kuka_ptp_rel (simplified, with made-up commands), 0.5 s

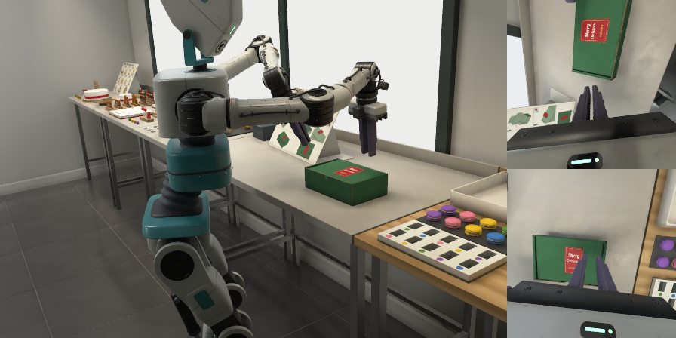R joints 89 8 -76 60 82 -93 28, 585 -25 152, 9 11 -99, 38 -92 -7, 22. L joints 115 28 -106 128 82 -89 50, 411 129 165, 42 19 -89, -65 -61 -44, 7. Torso joints 353. Base. Camera 74 -1456 582, 9 95 -30, 99 -11 -6

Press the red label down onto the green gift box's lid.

R: PTP_REL {A1 -2.19, A2 -7.64, A3 -4.67, A4 -2.66, A5 -3.49, A6 4.49, A7 2.17}
L: PTP_REL {A1 1.27, A2 29.59, A3 2.14, A4 -0.28, A5 11.89, A6 1.91, A7 -17.51}
L: GRIP(8.3)
SET_torso({t1 -1.0})
